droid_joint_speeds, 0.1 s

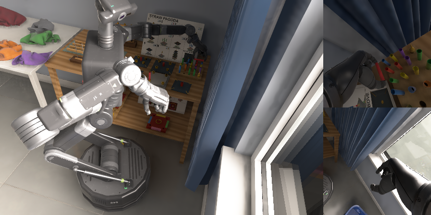R joints 73 131 -22 141 127 -73 22, 207 -335 1129, 0 0 -100, 100 8 0, 23, tips 15 20 125, 15 73 125, 7 44 74, -10 40 66, -22 39 59. L joints 69 52 -59 55 88 -55 -28, 627 450 838, 1 0 -100, -94 35 -1, 44, tips 15 -6 124, 15 -86 125, 6 -45 64, -10 -42 57, -22 -41 52. Torso joints 248. Base. Camera 100 -948 1757, 15 70 -70, 99 -13 8

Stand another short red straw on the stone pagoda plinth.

[0.00, 0.00, -0.04, 0.03, -0.03, 0.02, 0.01, 0.76, 0.000, 0.000, 0.000, 0.000, 0.000, 0.000, 0.000, 0.000, 0.000, 0.000, 0.000, 0.000, 0.000, 0.000, 0.000, -0.01, 0.37, -0.02, 0.73, -0.11, -0.09, 0.49, 0.70, 0.000, 0.000, 0.000, 0.000, 0.000, 0.000, 0.000, 0.000, 0.000, 0.000, 0.000, 0.000, 0.000, 0.000, 0.000, 0.010, 0.000, 0.000, 0.00]
